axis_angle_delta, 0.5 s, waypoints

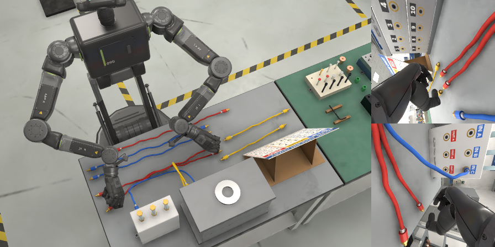R 571 -266 47, 26 -66 -71, 93 37 0, 12, tips 17 27 106, 17 66 107, 7 44 74, -10 41 66, -21 40 59. L 489 273 47, -15 69 -71, -98 -21 0, 12, tips 17 -28 107, 17 -67 107, 6 -43 74, -10 -41 66, -21 -40 59. Base. Camera 1213 -183 1745, -45 19 -87, 41 91 -1

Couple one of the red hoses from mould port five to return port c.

right position: 0.1 0.0 -4.7; rotation: -0.14 -0.04 0.99 1.3; gripper: 1.4; thumb: 0.0 -0.1 0.1; index: -0.1 0.0 0.0; middle: 0.0 0.0 0.0; ring: 0.0 0.0 0.0; little: 0.0 0.0 -0.1
left position: -1.4 0.0 -4.5; rotation: 0.15 -0.67 -0.73 8.5; gripper: 1.3; thumb: -0.1 0.1 0.0; index: 0.0 0.0 0.0; middle: 0.0 0.0 0.0; ring: 0.0 0.0 -0.1; little: 0.0 0.0 0.0
